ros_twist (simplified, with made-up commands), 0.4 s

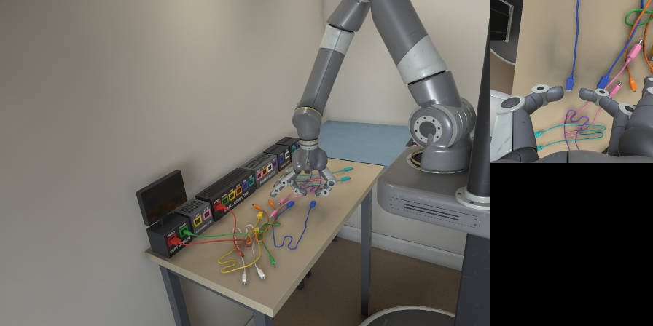R 428 30 49, 2 1 -100, 92 40 2, 25, tips 0 -25 158, 30 124 157, 0 23 160, -30 124 157. Base. Camera -143 940 653, 63 -67 -40, -76 -64 -13

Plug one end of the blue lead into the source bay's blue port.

twist: {linear: {x: -0.001, y: 0.001, z: -0.028}, angular: {x: 0.00, y: 0.00, z: 0.07}}
gripper: {position: 0.026}
thumb: {thumb_x: 0.000, thumb_y: 0.000, thumb_z: 0.000}
index: {index_x: 0.000, index_y: 0.000, index_z: 0.000}
middle: {middle_x: 0.000, middle_y: 0.000, middle_z: 0.000}
ring: {ring_x: 0.000, ring_y: 0.000, ring_z: 0.000}
cmd_vel: {linear: {x: 0.000, y: 0.000}, angular: {z: 0.000}}
